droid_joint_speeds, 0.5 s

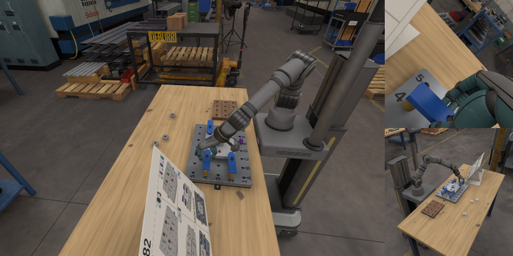R joints -76 31 -31 94 -20 36 66, 433 358 71, -1 2 -100, 100 1 -1, 23, tips 12 19 104, 17 55 105, 3 56 105. Torso joints 506. Base. Camera 417 882 633, 10 -78 -61, -99 -12 -1

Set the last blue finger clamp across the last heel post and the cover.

[0.00, 0.01, 0.00, 0.00, 0.00, -0.01, 0.00, 0.62, -0.003, -0.036, 0.007, 0.001, 0.026, 0.005, -0.001, 0.014, 0.003, 0.000, 0.000, 0.000, 0.000]
